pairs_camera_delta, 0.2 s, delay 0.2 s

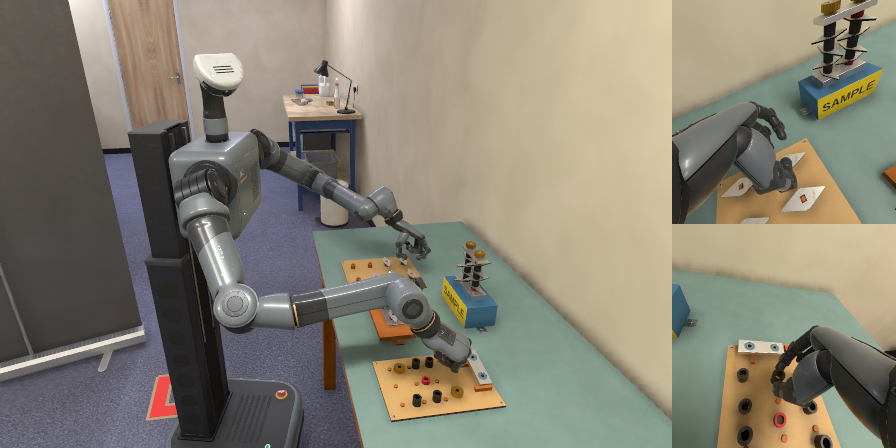R 259 313 989, 6 73 68, 92 23 -33, 5, tips 16 30 123, 25 60 124, 6 44 66, -13 41 58. L 247 117 1406, -4 100 6, -99 -3 -11, 15, tips 17 -25 108, 26 -68 109, 6 -44 74, -13 -40 67. Base. Camera 754, 0 -91 -40

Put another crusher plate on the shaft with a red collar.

R: position x=+0 y=+0 z=+0 grip=-5 thumb thumb_x=+3 thumb_y=+9 thumb_z=-2 index index_x=-1 index_y=-8 index_z=-2 middle middle_x=+0 middle_y=+1 middle_z=-2 ring ring_x=+0 ring_y=+0 ring_z=-1 | L: position x=+10 y=+16 z=+27 rotation rx=-0.4 ry=+4.2 rz=+1.5 thumb thumb_x=+0 thumb_y=+0 thumb_z=+0 index index_x=+0 index_y=+0 index_z=+0 middle middle_x=+0 middle_y=+0 middle_z=+0 ring ring_x=+0 ring_y=-1 ring_z=+0 | base forward=+0 left=+0 turn_left=+0.0
